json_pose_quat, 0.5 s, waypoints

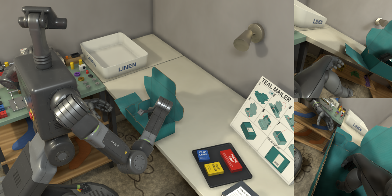R 452 -63 784, 0 0 -100, 24 97 0, 45, tips 15 17 125, 21 77 126, 4 77 126, -12 77 121, -27 79 109. L 303 217 733, 36 -84 -41, -92 -40 0, 80, tips 15 1 124, 22 -95 126, 4 -94 126, -12 -95 121, -27 -93 108. Base. Camera -191 -1135 1894, 39 69 -60, 86 -51 -2
{"right": {"position": [0.452, -0.063, 0.784], "rotation": [0.001, -0.120, -0.993, 0.002], "gripper": 0.045, "thumb": [0.015, 0.017, 0.125], "index": [0.021, 0.077, 0.126], "middle": [0.004, 0.077, 0.126], "ring": [-0.012, 0.077, 0.121], "little": [-0.027, 0.079, 0.109]}, "left": {"position": [0.303, 0.217, 0.733], "rotation": [0.298, 0.701, -0.461, 0.456], "gripper": 0.080, "thumb": [0.015, 0.001, 0.124], "index": [0.022, -0.095, 0.126], "middle": [0.004, -0.094, 0.126], "ring": [-0.012, -0.095, 0.121], "little": [-0.027, -0.093, 0.108]}, "base": [0.000, 0.000, 0.000]}

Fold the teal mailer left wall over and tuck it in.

{"right": {"position": [0.452, -0.065, 0.767], "rotation": [0.000, -0.116, -0.993, -0.007], "little": [-0.027, 0.080, 0.109]}, "left": {"position": [0.303, 0.218, 0.733], "rotation": [0.297, 0.702, -0.462, 0.454], "index": [0.022, -0.094, 0.126], "little": [-0.028, -0.096, 0.107]}}
